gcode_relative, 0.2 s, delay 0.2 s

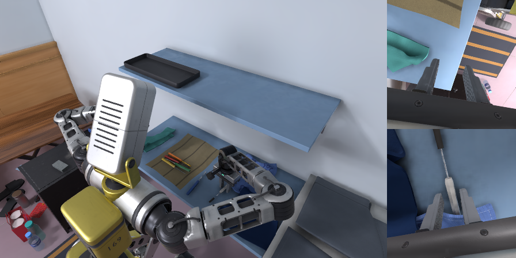R 417 -153 18, 0 0 -100, 9 100 0, 28. L 296 296 111, 0 -1 -100, -100 -3 0, 41. Base. Camera -152 -477 873, 59 51 -63, 64 -76 -3

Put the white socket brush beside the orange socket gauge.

T1 G91 G1 X0.3 Y-0.2 Z-0.2
